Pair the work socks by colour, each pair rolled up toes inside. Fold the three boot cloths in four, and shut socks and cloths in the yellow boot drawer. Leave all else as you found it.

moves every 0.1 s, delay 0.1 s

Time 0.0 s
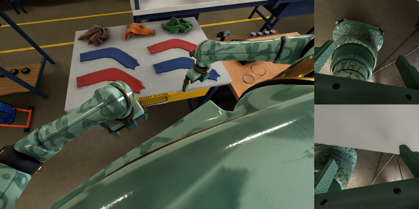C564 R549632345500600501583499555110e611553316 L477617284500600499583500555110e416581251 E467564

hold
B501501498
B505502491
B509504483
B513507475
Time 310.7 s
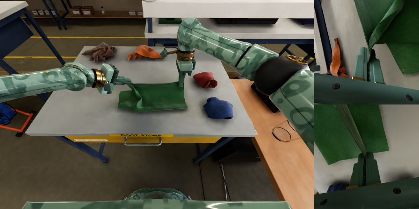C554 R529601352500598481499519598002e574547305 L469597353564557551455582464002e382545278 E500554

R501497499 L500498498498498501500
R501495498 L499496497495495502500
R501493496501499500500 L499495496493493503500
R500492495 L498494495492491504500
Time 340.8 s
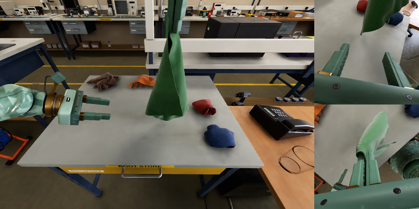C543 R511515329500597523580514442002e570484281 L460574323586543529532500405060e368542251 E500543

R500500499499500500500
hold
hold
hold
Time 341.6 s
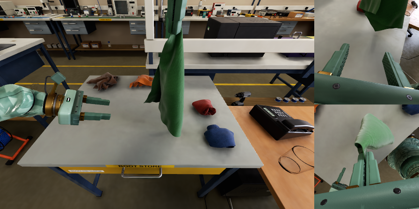C543 R511515329499598521580513442002e570484282 L460574323586542529532500405060e368542251 E500543

hold
hold
hold
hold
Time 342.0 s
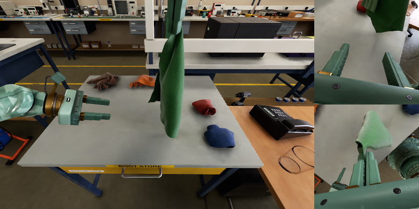C543 R511515329499598521580513442002e570484282 L460574323586542529532500405060e368542251 E500543

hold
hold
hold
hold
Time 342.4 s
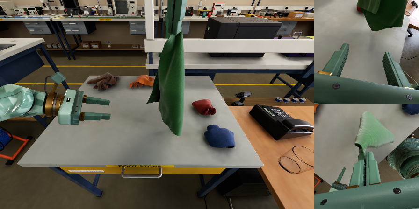C543 R511515329499598521580513442002e570484282 L460574323586542529532500405060e368542251 E500543

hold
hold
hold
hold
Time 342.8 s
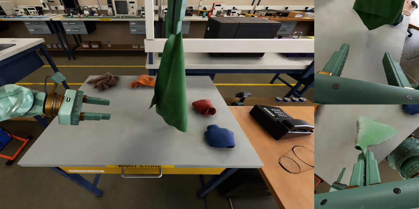C543 R511515329499598521580513442002e570484282 L460574323586543529532500405060e368542251 E500543

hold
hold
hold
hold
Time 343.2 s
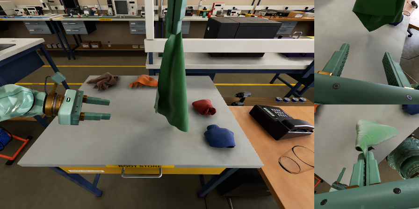C543 R511515329499598521580513442002e570484282 L460574323586543529532500405060e368542251 E500543

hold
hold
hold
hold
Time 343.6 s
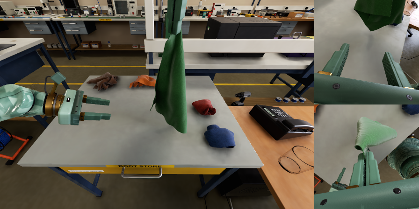C543 R511515329499598521580513442002e570484282 L460574323586542529532500405060e368542251 E500543

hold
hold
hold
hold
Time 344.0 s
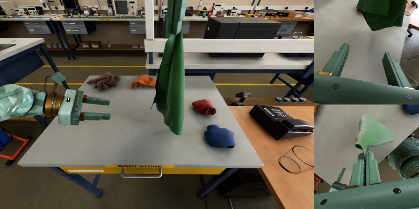C543 R511515329499598521580513442002e570484282 L460574323586542529532500405060e368542251 E500543

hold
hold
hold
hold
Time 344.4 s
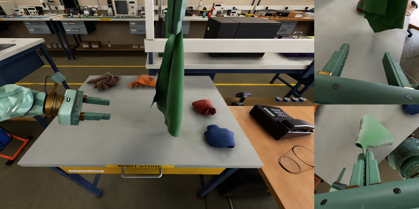C543 R511515329499598521580513442002e570484282 L460574323586542529532500405060e368542251 E500543

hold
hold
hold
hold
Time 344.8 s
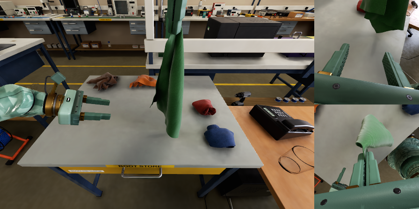C543 R511515329499598521580513442002e570484282 L460574323586542529532500405060e368542251 E500543

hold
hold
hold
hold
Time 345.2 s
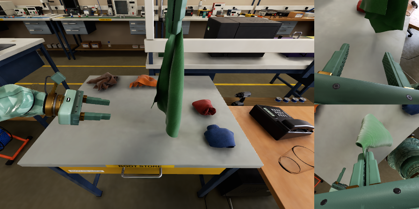C543 R511515329499598521580513442002e570484282 L460574323586542529532500405060e368542251 E500543

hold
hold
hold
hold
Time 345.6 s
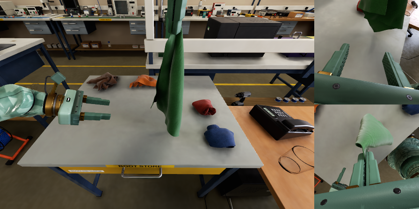C543 R511515329499598521580513442002e570484282 L460574323586542529532500405060e368542251 E500543

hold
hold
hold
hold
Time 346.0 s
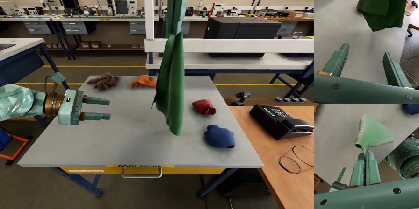C543 R511515329499598521580513442002e570484282 L460574323586542529532500405060e368542251 E500543

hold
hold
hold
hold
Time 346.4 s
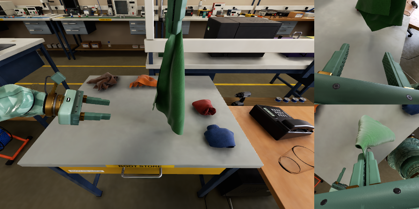C543 R511515329499598521580513442002e570484282 L460574323586542529532500405060e368542251 E500543

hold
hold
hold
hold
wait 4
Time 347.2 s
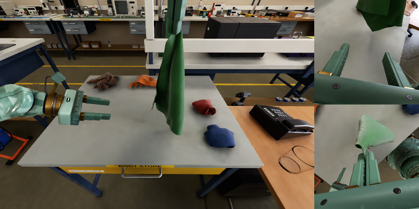C543 R511515329499598521580513442002e570484282 L460574323586542529532500405060e368542251 E500543

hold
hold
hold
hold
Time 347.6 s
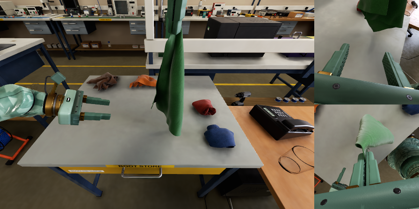C543 R511515329499598521580513442002e570484282 L460574323586542529532500405060e368542251 E500543

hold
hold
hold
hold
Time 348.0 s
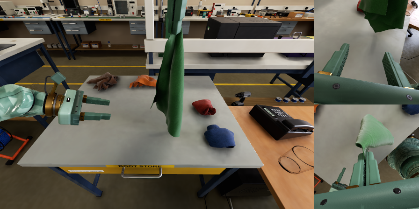C543 R511515329499598521580513442002e570484282 L460574323586542529532500405060e368542251 E500543

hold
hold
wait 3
L506499499500498500490
L511498499500495499500
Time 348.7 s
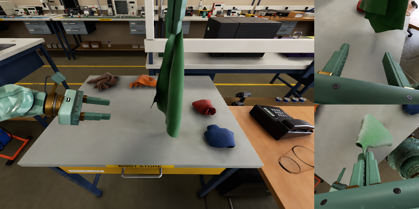C543 R511515329499598521580513442002e570484282 L460574323586543530533500405060e368542251 E500543

L517498498500493499500
L520497498500492500500
L520497499500491500500e504486511
L518497499500492499500
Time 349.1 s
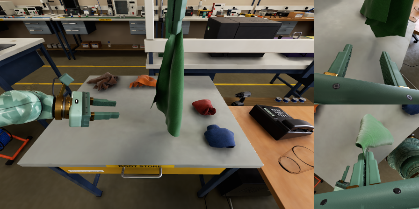C543 R511515329500598521580513442002e570484282 L468574323582542538542500409050e369540254 E500543

L517497498500493499500
L517497498500493500500
L517497500501492500500
L516497502501490499500
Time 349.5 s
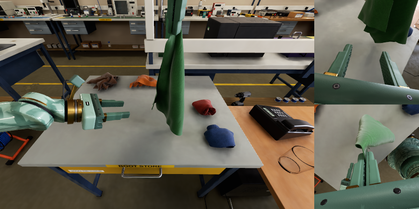C543 R511515329499598521580513442002e570484282 L475573322578542547552500414050e371536259 E500543

L517496502501490499500
L517496502501490499500
L517496502501490498500
L516496502501491498500
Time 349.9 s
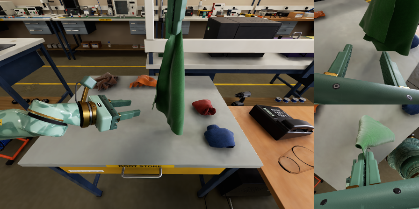C543 R511515329500598521580513442002e570484282 L484571324570540560565500424050e377546269 E500543

L516497502501491499500
L516497503501490499500
L514497503501491499500
L510498501500494499500
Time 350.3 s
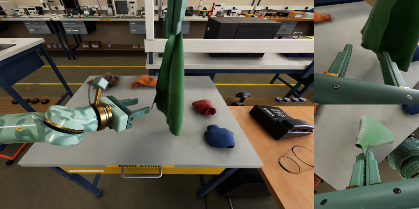C543 R511515329500598521580513442002e570484282 L490570325562538569575500434050e385551278 E500543

R500499499 L507498501501496499500
Le505500506
L501500499500499500500
hold
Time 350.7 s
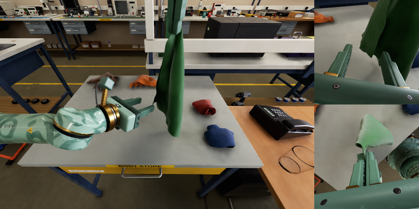C543 R511515329499598521580513442002e570484282 L492570325559537572577499437050e388551281 E500543

hold
hold
hold
L503501501
L507502503
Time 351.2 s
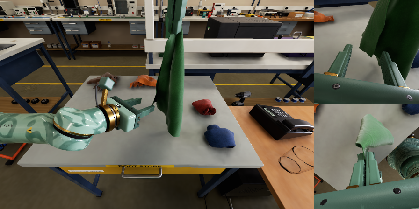C543 R511515329499598521580513442002e570484282 L492570325559537572577499437050e388551281 E500543

L511504505
L512505507
L512506508
L510506509
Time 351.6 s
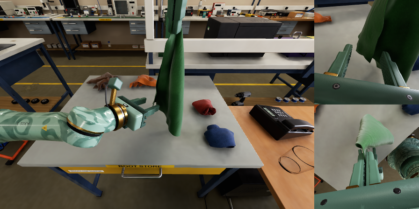C543 R511515329500598521580513442002e570484282 L498572328559537572577499437050e393554285 E500543

L507505508
L504503506
L502501503
hold
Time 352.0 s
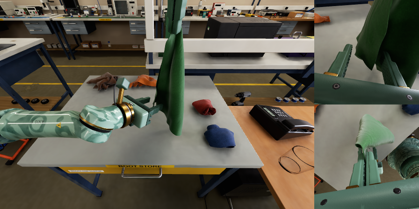C543 R511515329499598521580513442002e570484282 L500574331559537572577499437050e395555286 E500543

hold
L500499499500500500460
L500499499500500500460
L500499499500500500460
L500500499500500500485
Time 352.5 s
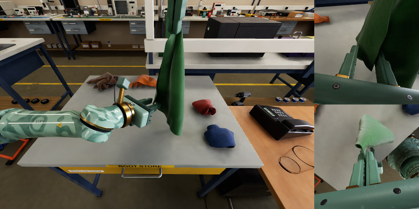C543 R511515329499598521580513442002e570484282 L500574331559537572577499437015e395555286 E500543

hold
hold
hold
hold
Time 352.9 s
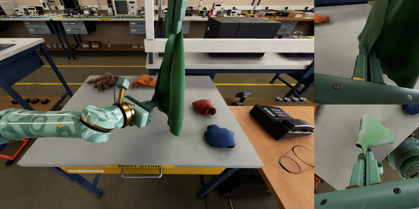C543 R511515329499598521580513442002e570484282 L500574331559537572577499437002e395555286 E500543

hold
hold
hold
hold
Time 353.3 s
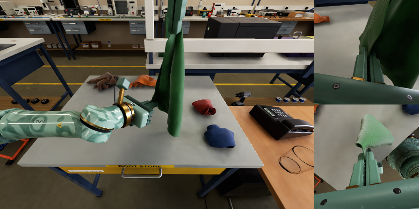C543 R511515329499598521580513442002e570484282 L500574331559537572577499437002e395555286 E500543

hold
hold
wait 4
R502500501500497499500 L498497500500501502500
R505501502501493497500 L495494501500502504500
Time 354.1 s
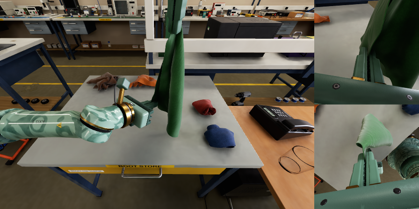C543 R511515329500598521580513442002e570484282 L500574331559538571577499437002e395555286 E500543

R508502504501489496500 L492492502499502507500
R509503505501487495500 L491491503499503508500
R510503505501486495500 L490491504499503509500
R509503505501485494500 L489490504499503509500
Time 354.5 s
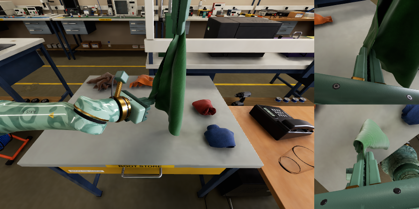C543 R514516331501597522588509454002e571486283 L497571332558543569575506434002e393548286 E500543

R509503506501485494500 L490490504500503509500e495475498
R509503506501486495500 L490491504500503509500
R510504506501486495500 L491490505499503509500
R509503506501486494500 L491490505499503509500
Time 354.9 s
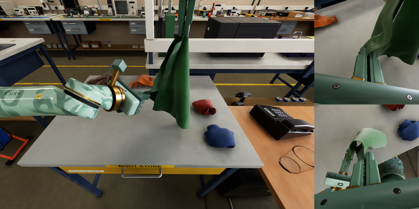C543 R518518334504597525597501477002e575490286 L492567334554552566570516430002e391536285 E500543

R509504506501485494500 L491490505499503509500
R508504506501485495500 L491491505499503509500
R509504506502486495500 L491490505499504509500
R508504506501486495500 L491490505499503509500
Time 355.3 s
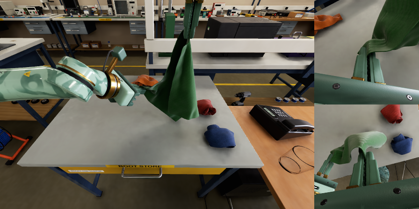C543 R522520337506596528600493500002e577494288 L488563337550560562563524426002e390529284 E500543

R508504506501486494500 L491490505499503509500
R508504507501486494500 L492490506499503508500
R508505507501485495500 L492490506500503508500
R509505507501485495500e507516508 L492490506500503509500
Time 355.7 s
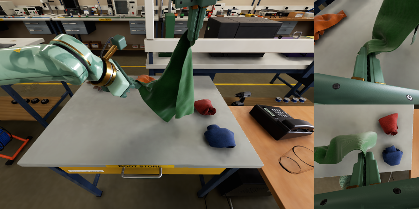C543 R526522340508595531597485521002e580498291 L484558340545567559556530423002e391523283 E500543

R509505507501486495500 L492490506499503509500
R509505507501486495500 L492490507499503509500
R508505507502486494500 L492490507499503509500
R507505507502486494500 L492490507499503509500
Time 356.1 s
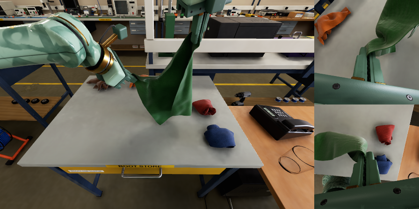C543 R529524343508594534590479539002e582503293 L481555342539572557549535420002e392519283 E500543

R508505508501485495500 L493490507500503509500
R508506508501485495500e507509502 L493490508500503509500
R507506508501486495500 L494490509499503509500
R507505508501486495500 L495490509499503509500
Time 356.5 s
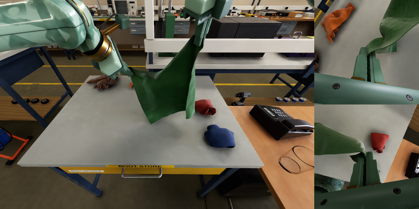C543 R532526347508592537577471557002e584508295 L477551346532578554540541418002e395515284 E500543

R506505508501486495500 L495490509500503508500
R506506509502486494500 L496490509500503508500
R505506510502485494500 L496490509500503509500
R505506510501485495500 L496491510499503509500
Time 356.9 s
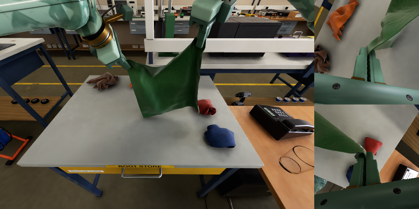C543 R535529352507591541558463573002e586515297 L475546351523583551529545415002e401510286 E500543

R505506510501486495500 L497491510499503509500
R505506511501486495500e502510502 L497491511500503509500
R504505511501486495500 L497491512500503509500
R503505511502486495500 L497491512500503508500
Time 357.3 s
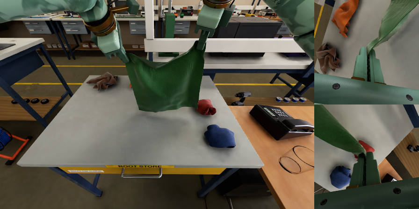C543 R538532357504590543538459583002e586521298 L473543356514586549519547414002e408507288 E500543

R503507512502485495500 L497492512500503508500
R503506513502485494500 L497492513499503509500
R503505513502486494500 L497491513500503509500
R503505512501487495500 L498492512500503508500
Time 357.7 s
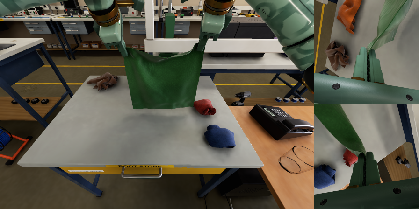C543 R539535363502589546515454588002e585527300 L472539362505588547508547412002e415505291 E500543

R502505510501489496500 L498494510500503507500
R501503507501492497500 L499496507500502505500
R501501503 L499497503
L500498500
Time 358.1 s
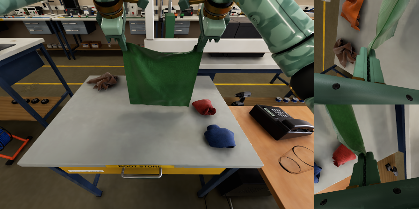C543 R540537366500589547500453589002e583530301 L471537366500588547501547412002e419505292 E500543

hold
hold
hold
hold
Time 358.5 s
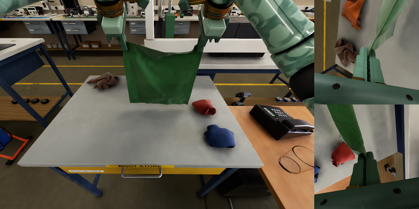C543 R540537367500588547499453588002e583531301 L471537366499588547501547412002e420505292 E500543

hold
hold
hold
hold
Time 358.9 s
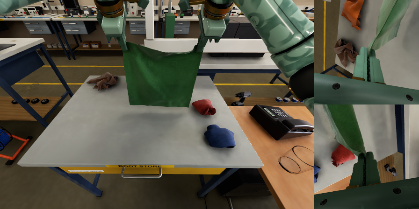C543 R540537367500588547500453588002e583531301 L471537366499588547501547412002e420505292 E500543

hold
R500499499500499500500
hold
hold
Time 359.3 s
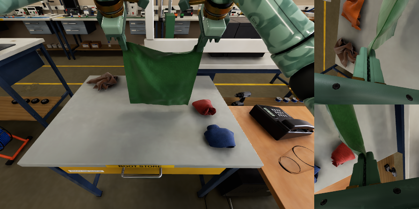C543 R540537367500588547499453588002e583531301 L471537366499588547501547412002e420505292 E500543

hold
hold
hold
hold
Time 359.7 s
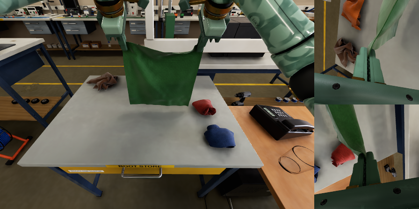C543 R540537367499588547499453588002e583531301 L471537366499588547501547412002e419505292 E500543

hold
hold
hold
hold
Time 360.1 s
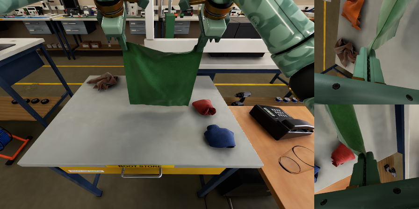C543 R540537367499588547499453588002e583531301 L471537366499588547501547412002e419505292 E500543

hold
hold
hold
R500504496499500500500 L500504496499500500500
R501510491497500500500 L499510492497500500500
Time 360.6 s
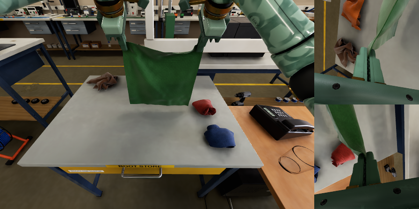C543 R540538367499588547499453588002e584531301 L471537366499588547501547412002e419505292 E500543

R502515486496500500500 L498516487495501500500
R501518483495499500500 L499519483494501500500
R501520481494499500500 L499520480494500500500
R501519479494500500500e511508497 L499519479494500501500e492500497
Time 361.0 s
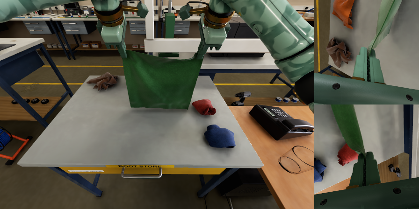C543 R540544362499591542499458591002e588533300 L471544361500591542501542409002e416506292 E500543

R501518478494500500500 L499518479494500501500e492499496
R500518478494500500500 L500517479495500500500
R500518478494500500500 L500518478494500500500
R501519478494500500500 L500518479494500500500
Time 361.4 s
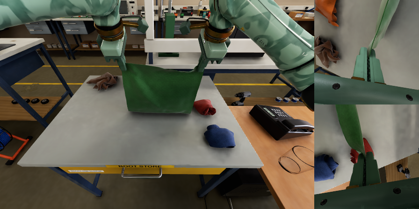C543 R541553352500594534498466594002e594537298 L471553351499594534501534406002e412507291 E500543

R500518479494500500500 L500518479494500500500
R500518479494500500500 L500518479494500500500
R500518479493500500500 L499519479494500500500
R501519479493500500500 L500519480494500500500
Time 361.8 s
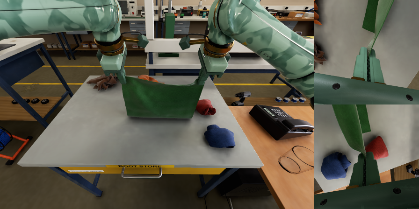C543 R541560344500596527498473596002e598538296 L471560343499596527501527404002e409509290 E500543

R500519480494500500500 L500518480494500500500
R500518480494500500500 L500518479494500500500
R500518479494500500500e507510496 L500519479495500500500
R500518479494500500500 L500519480495500500500
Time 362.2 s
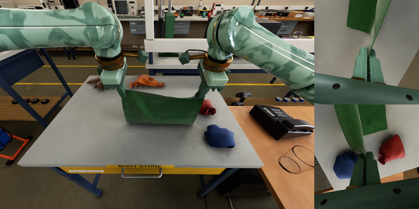C543 R541570334500598518498482598002e602542294 L471570333499598517501517402002e407512290 E500543

R500519480494500500500 L500519480494500500500
R501519480494500500500 L500518480494500500500
R501518480495500500500 L500519480494500500500
R500518480495500500500 L500518481494500500500
